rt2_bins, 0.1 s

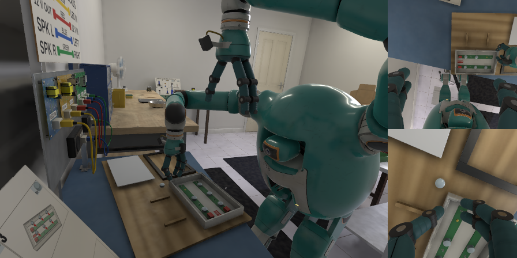R 446 -209 65, -2 0 -100, -89 -45 2, 25, tips 0 -22 146, 12 21 147, -12 20 147. L 437 44 381, 0 0 -100, 0 -100 0, 126, tips 0 75 145, 12 -74 147, -12 -74 147. Base. Camera 732 414 445, -48 -83 -28, -87 48 7

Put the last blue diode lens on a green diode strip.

0 136 123 125 128 128 141 205 128 128 128 128 128 128 128 128 128 128 128 128 128 128 128 0 128 128 128 128 128 128 128 128 128 128 128 128
